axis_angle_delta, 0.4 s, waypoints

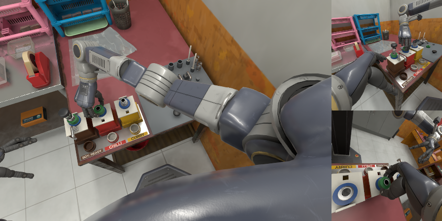R 476 130 155, -1 -1 -100, -77 64 0, 37, tips 15 20 124, 24 72 125, 6 73 125, -10 40 66, -21 39 59. L 349 374 192, 4 -61 -79, -92 28 -26, 96, tips 15 12 123, 21 -106 124, 4 -106 125, -13 -107 122, -28 -104 102. Base. Head -22 64. Camera 91 -21 763, 40 -16 -90, -37 -93 0

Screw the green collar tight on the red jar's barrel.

right position: 0.0 0.1 0.0; rotation: 0.00 -0.02 -1.00 9.2; gripper: 2.2; thumb: 0.0 0.8 -0.1; index: -0.1 -0.4 -0.1; middle: 0.0 -0.4 -0.1; ring: 0.0 0.0 -0.5; little: 0.1 0.0 -0.4
left position: 0.0 0.1 0.0
base: 0.0 0.0 0.0
